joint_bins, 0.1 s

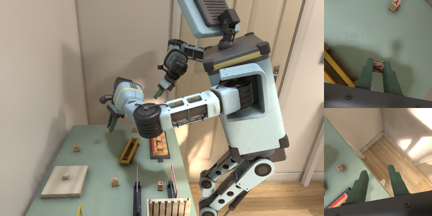R joints 119 27 -97 134 -116 100 121, 411 -105 168, 51 -13 -85, -26 -97 0, 38. L joints 96 28 -76 91 -124 99 99, 581 174 96, 26 21 -94, 65 -76 1, 19. Torso joints 438. Base. Camera 199 1078 651, 14 -90 -42, -98 -17 4

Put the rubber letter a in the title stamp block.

128 128 128 128 128 128 128 88 128 135 127 145 130 124 112 21 128 128 128 128
